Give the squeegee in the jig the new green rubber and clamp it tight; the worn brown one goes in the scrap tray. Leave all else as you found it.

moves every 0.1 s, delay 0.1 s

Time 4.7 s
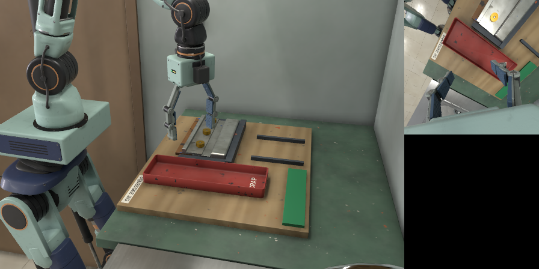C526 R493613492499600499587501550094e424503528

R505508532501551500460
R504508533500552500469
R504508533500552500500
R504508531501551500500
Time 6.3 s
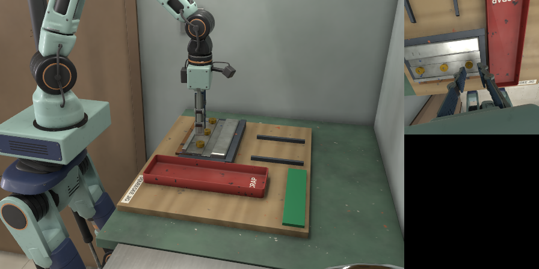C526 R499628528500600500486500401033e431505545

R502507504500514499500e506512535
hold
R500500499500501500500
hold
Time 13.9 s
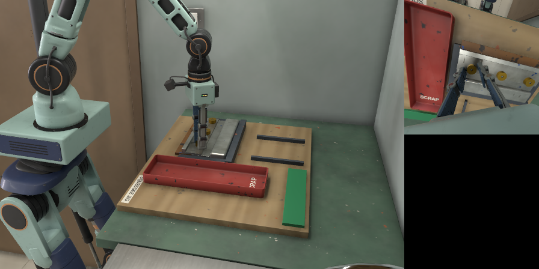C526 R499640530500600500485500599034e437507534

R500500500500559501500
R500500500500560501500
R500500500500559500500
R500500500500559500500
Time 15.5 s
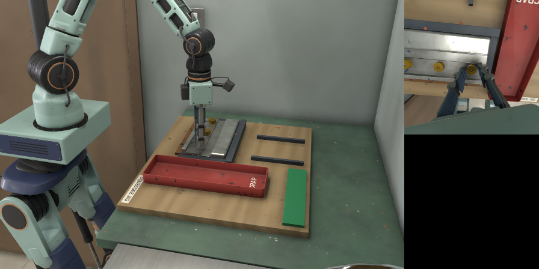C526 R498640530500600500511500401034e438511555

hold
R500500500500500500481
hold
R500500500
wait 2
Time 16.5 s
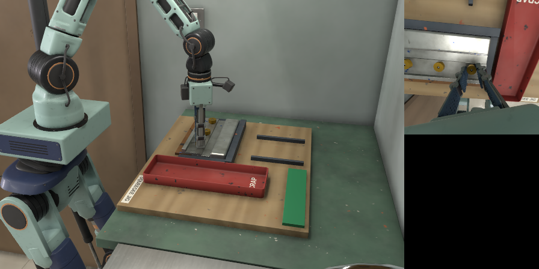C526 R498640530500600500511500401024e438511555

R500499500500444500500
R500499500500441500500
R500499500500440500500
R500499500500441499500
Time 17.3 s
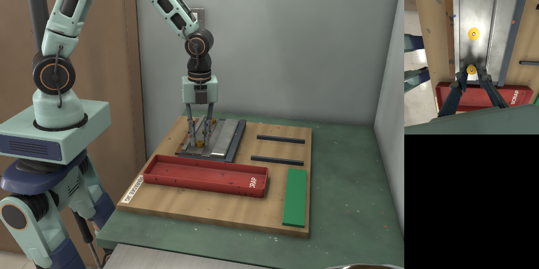C526 R498640530500600500598500519024e438508542

R499499500500440500500
R499499500500440500500
R499499500500440500500
R499499500500440500500
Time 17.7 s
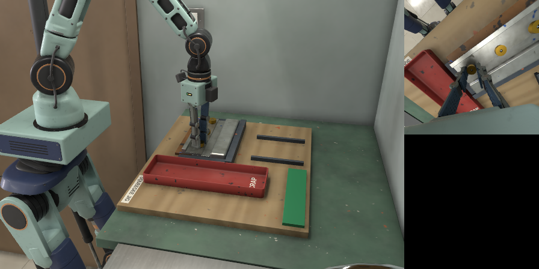C526 R498640530500600499547500588024e437507537

R499499500500441500500
R500499500500440500500e500500493
R500499499500440500500
R500499499500440500500
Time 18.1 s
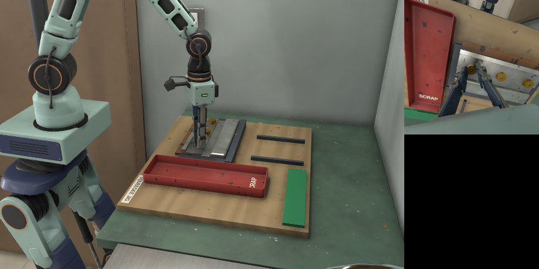C526 R498640530500600500460500592024e437507533

R500499499500441500500
R500499500500440499500
R500499500500440499500
R500499500500440499500
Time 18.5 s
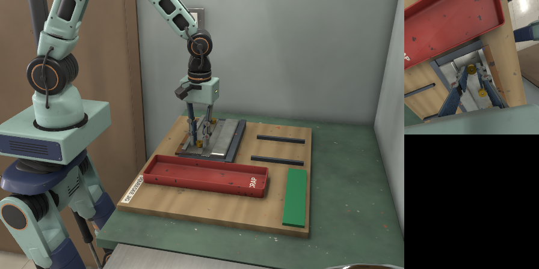C526 R498640530500600500404500526024e437507528

R500499500500440499500
R500499500500440499500
R500499500500440499500
R500499500500440499500
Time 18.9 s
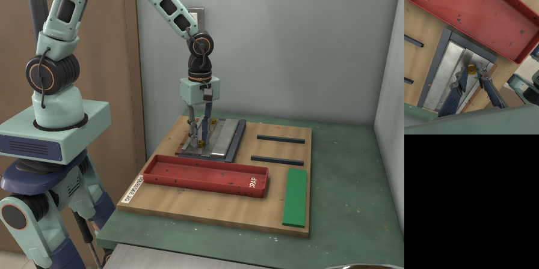C526 R499640530500600500419499441024e437508523

R500499500501441499500
R500499500501442500500
R500499500501459500500
R500499500501482500500
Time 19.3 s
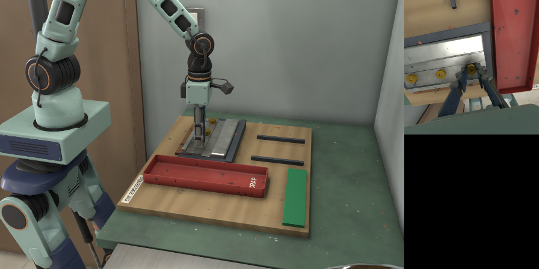C526 R499640530500600499496499400024e437509518

hold
hold
R500499500500500500510
hold
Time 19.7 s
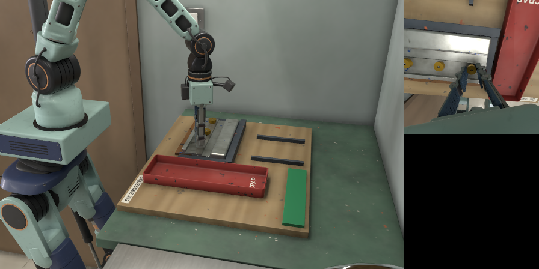C526 R499640530500600500512500401024e437509517

hold
R500500500
R500501500501508500500
R500501500501530500500
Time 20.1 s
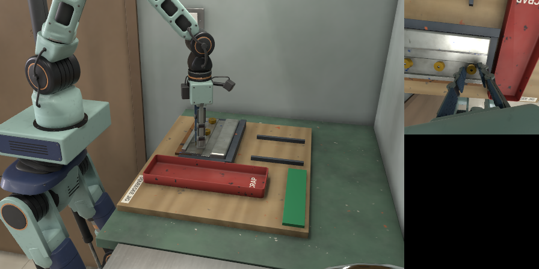C526 R499640530500600499512499401035e437509517

R500500500500550500500
R500499501500558501500
R499500500500559501500
R499500499500559501500
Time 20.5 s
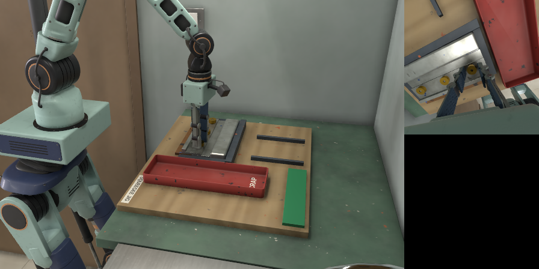C526 R499640530500600500450500413035e437508520

R500500500500559500500
R500500500499559500500
R500500500500559501500
R500500500500559501500
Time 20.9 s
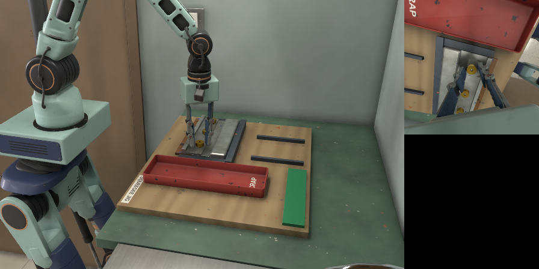C526 R498640530500600500401500485035e437507525

R500500500500560501500
R500500501500560500500
R500500500500559500500
R500500500500559501500
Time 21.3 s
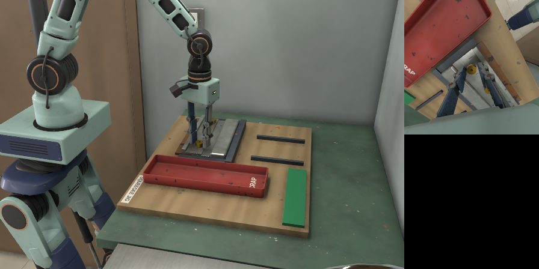C526 R499640530500600500426500568035e437507530

R500500500500559501500
R500500500500560500500
R499500500500560500500
R500500500500559500500
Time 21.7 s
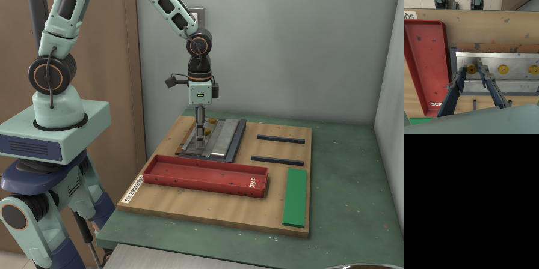C526 R498640530500600500507500600035e437507534

R500500500500559501500
R500500500500559501500
R500500500500559500500
R500500500500559500500
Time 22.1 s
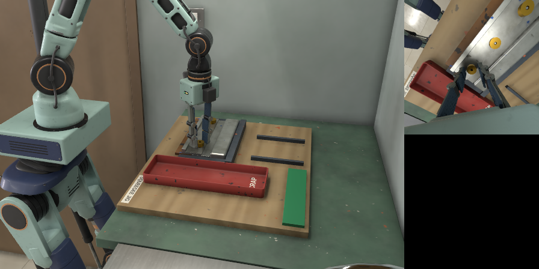C526 R498640530500600500582500557035e437507539

R500500500500559500500
R500500500500560500500
R499500500500560500500
R500500500500559500500
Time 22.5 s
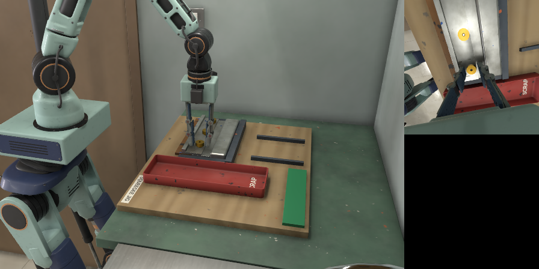C526 R498640530500600500596500471035e437508543

R500501500500560500500
R500500500500560500500
R500500500500552500500
R500500500500529500500
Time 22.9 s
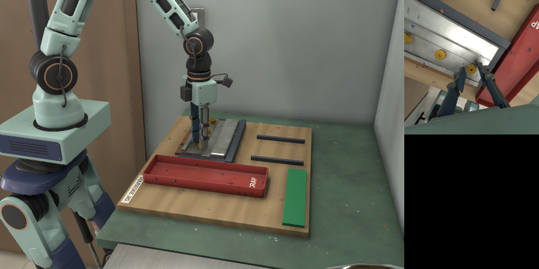C526 R498640530500600500536500407035e437509549

hold
hold
hold
R500500501500500500500
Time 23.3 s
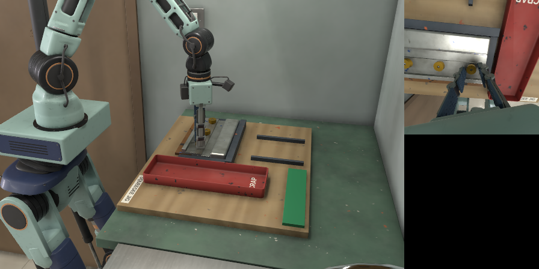C526 R498640530500600500512500401035e438510552

R500500500500500500480
R500500500
hold
hold
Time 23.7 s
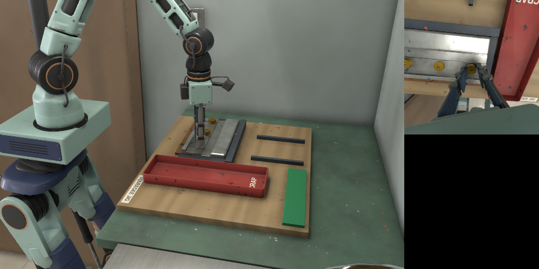C526 R498640530500600500512500401025e437510552

hold
hold
R500500500500493500500
R500500500500470500500
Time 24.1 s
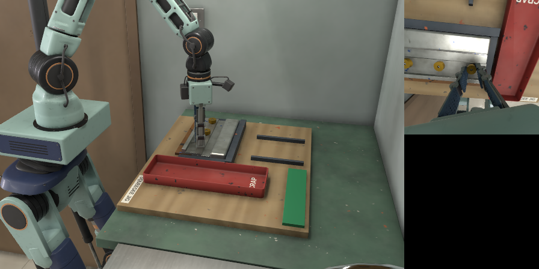C526 R498640530500600500513500401024e438510552

R500500500500450500500
R500500500500443500500
R500500500500440500500
R500500500500440500500
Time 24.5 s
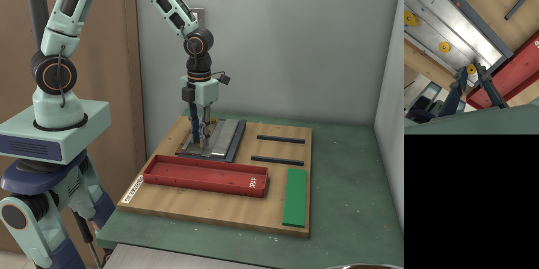C526 R498640530500600500575500434024e437509547

R500500500500440500500
R500500500500441500500
R500500500500441500500
R500500500500440499500
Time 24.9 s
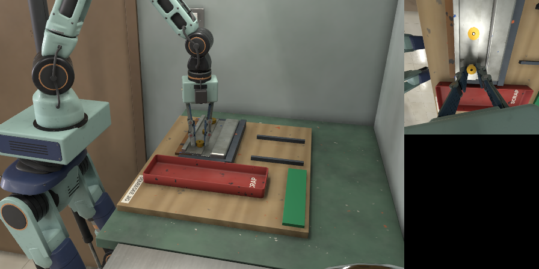C526 R498640530500600500598500519024e437508541

R499500500500441499500
R499500500500441500500
R499500500500441500500
R499500500500440500500
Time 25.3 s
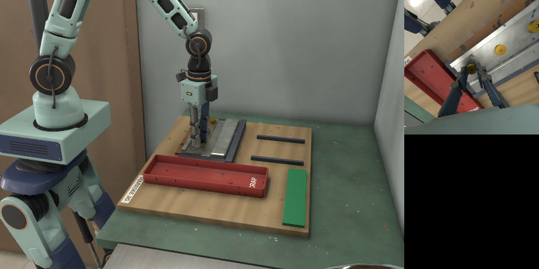C526 R498640530500600500547500588024e437507536

R499500500500440500500
R499500500500441500500e501500493
R499500500500441500500
R499500500500441500500
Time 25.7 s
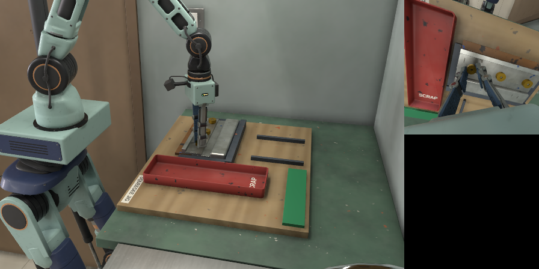C526 R499640530500600500460500591024e437507532

R499500500500441500500
R499500500500441500500
R500500499500440500500
R500500499500440499500
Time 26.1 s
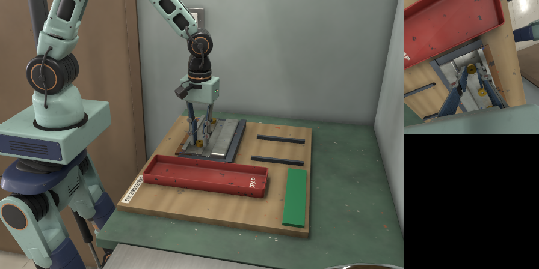C526 R498640530500600500403500526024e437507527

R500500499500441499500
R500500499500441499500
R500500499500440499500
R500500499500441499500
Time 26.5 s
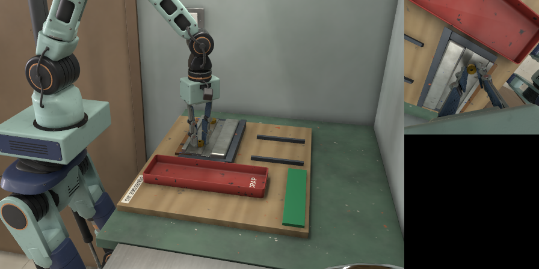C526 R498640530499600500420499440024e437508522

R500500500501441499500
R500500500501441499500
R500500500501448499500
R500500500501470500500
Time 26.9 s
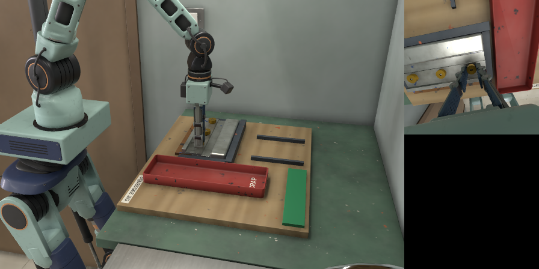C526 R498640530500600500495500400024e437509517

R500500500500490500500
hold
hold
R500500500501501500510
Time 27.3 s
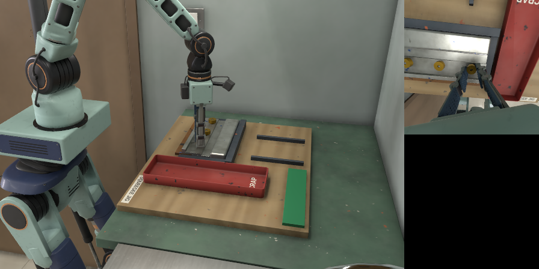C526 R498640530500600500512500401024e437509515

hold
hold
hold
R500500500500507500500
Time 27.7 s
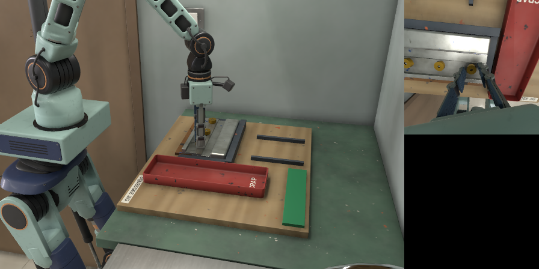C526 R498640530500600500511500401035e437509514

R500500500500530500500
R500500500500550501500
R500500500500559501500
R501500500499559501500
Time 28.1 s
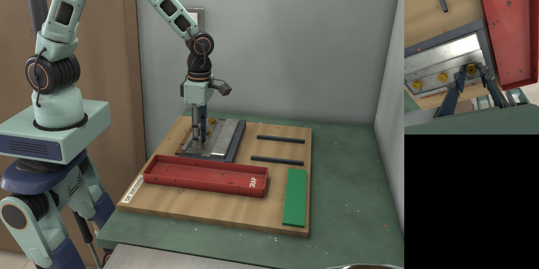C526 R498640530500600501460500408035e437508517

R500500500499559500500
R500500500500559500500
R499500500500559500500
R500500500500559501500
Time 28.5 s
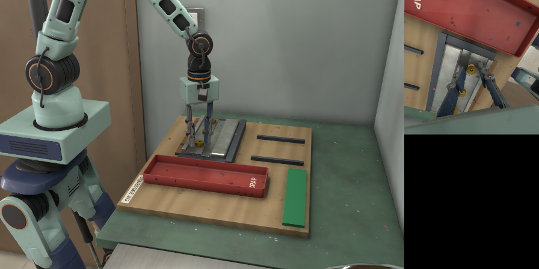C526 R498640530500600500404500474035e437507523

R500500501500560501500
R500500500500560501500
R500500500500559500500
R500500500500559500500
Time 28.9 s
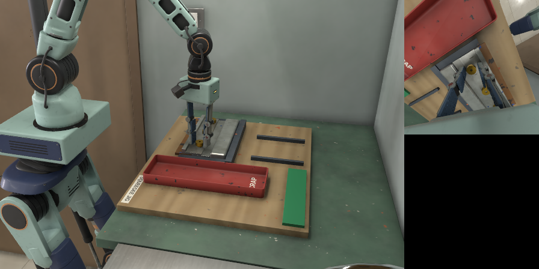C526 R498640530500600500419500559035e437507528

R500500500500560501500
R500500500500559501500
R500500500500559500500
R500500500500559500500
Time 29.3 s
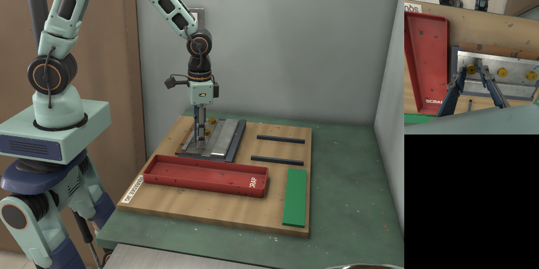C526 R498640530500600500496500600035e437507532

R500500500500559500500
R500500500500560501500
R500500500500559501500
R500500500500559500500
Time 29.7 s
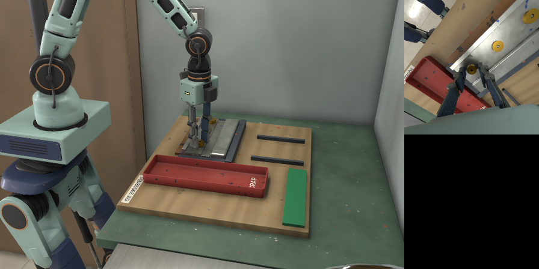C526 R498640530500600500576500565035e437507536

R500500500500560500500
R500500500500560500500
R500500500500559500500
R499500500500559500500
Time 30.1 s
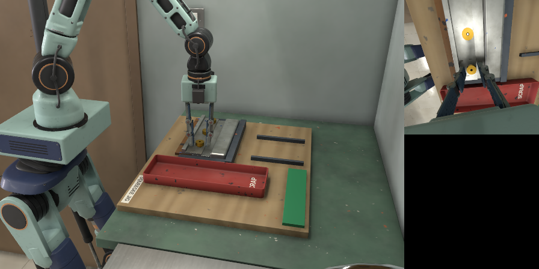C526 R498640530500600500598500482035e437507541

R500500500500560501500
R500500500500559501500
R500500500500559500500
R500500500500560500500
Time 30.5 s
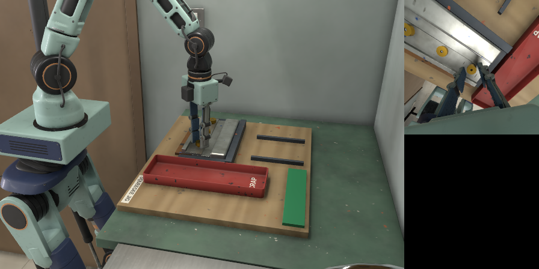C526 R498640530500600500547500412035e438508546

R500501500500560500500e501506522
R500501500500552500500e502510532
R500500501500530500500
hold
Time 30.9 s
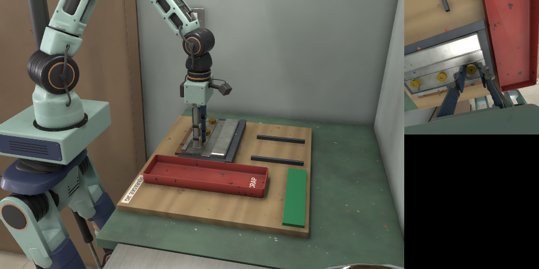C526 R498640530500600500469500405035e438511556

hold
hold
R500500500500500500480
hold
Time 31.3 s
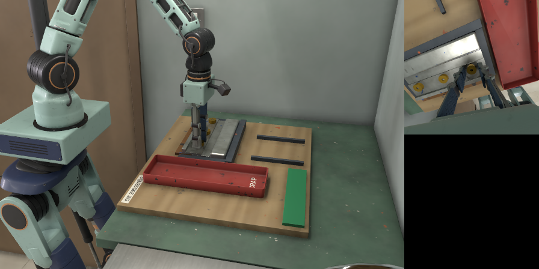C526 R498640530500600500467500406035e438512558

hold
hold
hold
hold
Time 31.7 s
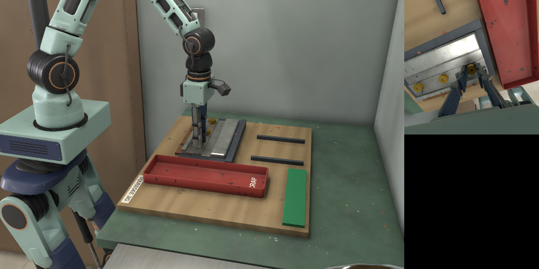C526 R498640530500600500466500406025e438512558

R500500500500492500500
R500500500500470500500
R500500499500450500500
R500499499500441500500
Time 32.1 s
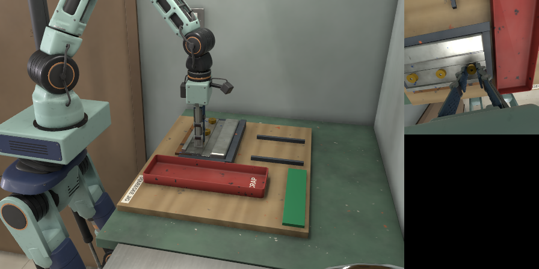C526 R498640530500600500496500400024e438511556

R500499499500440499500
R500500499500440499500
R500500499500441499500
R500499499499441500500
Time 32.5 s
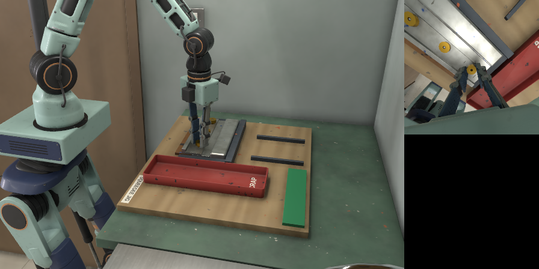C526 R498640530500600500576500435024e438509548

R500499499499441500500
R500499500500440500500
R500499500500441500500
R500499500500441500500
